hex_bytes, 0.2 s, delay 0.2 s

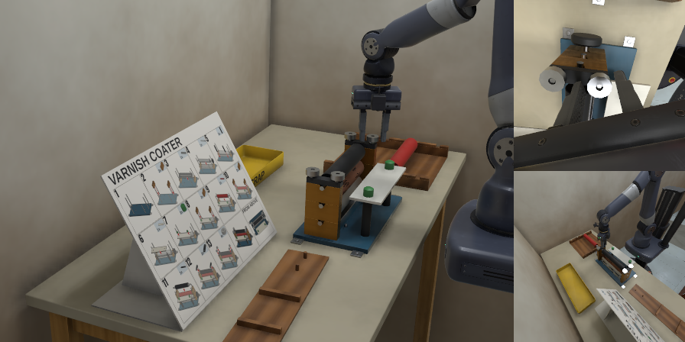R 289 544 1622, -1 100 0, 100 1 0, 40. Base. Camera 705, 1 37 93, 100 -2 0

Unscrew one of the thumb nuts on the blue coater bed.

7FC7FF80880380DDCDA30800800800
